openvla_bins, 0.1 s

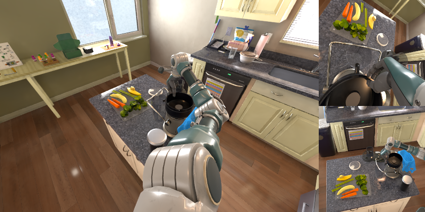R 86 -73 811, 18 92 34, -36 -26 90, 4, tips 15 34 124, 24 53 125, 6 54 125, -10 43 56, -22 42 51. Base. Head -74 42. Camera 728, 0 -74 -68

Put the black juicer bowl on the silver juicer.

128 128 128 128 128 128 0 128 128 129 128 128 128 128 128 128 128 127 130 128 128 129 128 128 128 128 128
